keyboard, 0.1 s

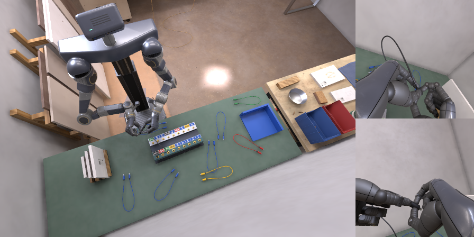R -224 1003 258, 67 27 -69, -39 -67 -63, 1, tips 17 35 106, 19 56 106, 6 45 63, -10 43 56, -22 42 51. L -208 981 281, -81 39 -45, -48 2 88, 0, tips 15 -39 124, 16 -56 125, 7 -44 69, -9 -41 62, -21 -40 56. Base. Camera 2131, 1 94 35, 100 -1 0

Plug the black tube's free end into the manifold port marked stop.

R> x1 L> a1 middle 0 0 -2 ring 0 0 -1 little 0 1 -1
